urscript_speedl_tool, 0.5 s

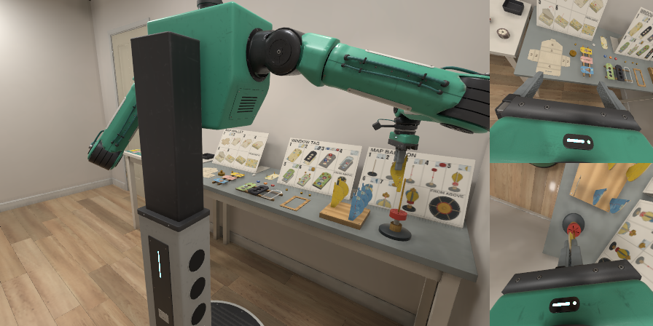R 561 228 845, 0 100 0, 11 0 99, 2. L -421 198 1339, 61 61 51, 72 -15 -68, 110. Base. Camera 500, 1 26 97, 100 -2 0

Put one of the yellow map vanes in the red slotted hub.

speedl(in_tool([0.001, -0.001, 0.133, -0.01, -0.01, -0.02]), a=5) # right
rq_move(255) # right
speedl(in_tool([0.000, 0.000, 0.000, 0.00, 0.00, 0.00]), a=5) # left
rq_move(0) # left
set_base([0.000, 0.000, 0.000])
